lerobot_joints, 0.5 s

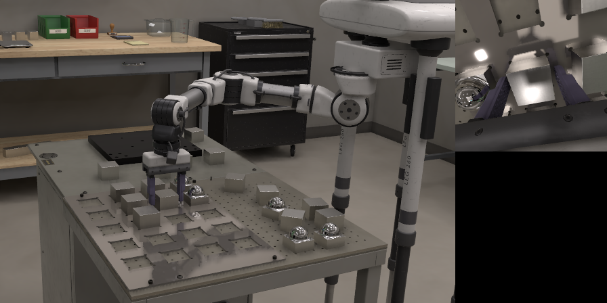R joints 40 95 -91 85 -85 89 -45, 818 26 26, 0 1 -100, 100 0 0, 66. Torso joints 541. Base. Camera 1393 1458 619, -44 -85 -29, -89 45 4
{"j1.pos": 40.2, "j2.pos": 95.0, "j3.pos": -91.2, "j4.pos": 84.9, "j5.pos": -84.5, "j6.pos": 88.7, "j7.pos": -45.5, "grip.pos": 60, "t1.pos": 541.4, "forward.pos": 0.0, "left.pos": 0.0, "turn_left.pos": 0.0}

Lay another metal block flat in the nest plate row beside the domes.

{"j1.pos": 44.5, "j2.pos": 99.6, "j3.pos": -86.7, "j4.pos": 88.2, "j5.pos": -80.1, "j6.pos": 93.0, "j7.pos": -45.8, "grip.pos": 60, "t1.pos": 541.3, "forward.pos": 0.0, "left.pos": 0.0, "turn_left.pos": 0.0}
